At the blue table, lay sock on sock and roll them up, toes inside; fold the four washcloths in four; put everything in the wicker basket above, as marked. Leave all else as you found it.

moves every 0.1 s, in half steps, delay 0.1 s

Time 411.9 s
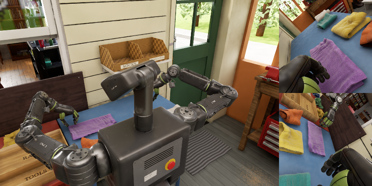C527 R513636502486597517401486498028t515525624i521568625m504568625r487568621l473571609e608616468 L398666482510599499410509458028t515475624i521432625m504432625r487431622l472429609e388627405

hold
hold
R498498497 L498498497
R497498495
L498498497
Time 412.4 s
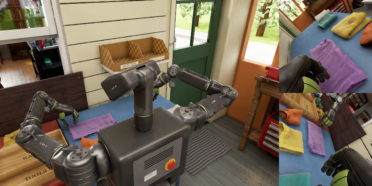C527 R513636502486597517401486499028t515525624i521568625m504568625r487568621l473571609e608616468 L398665482510600499410508458028t515475624i521432625m504432625r487431622l472429609e388626405

hold
hold
hold
L498506497
L498512497
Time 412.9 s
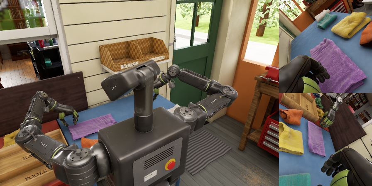C527 R513636502486597517401486498028t515525624i521568625m504568625r487568621l473571609e608616468 L398666482510600499410508458028t515475624i521432625m504432625r487431622l472429609e388626405

L497520495
L495524496502500499500
L495528496e500510500
L496526498501500497500e503506501
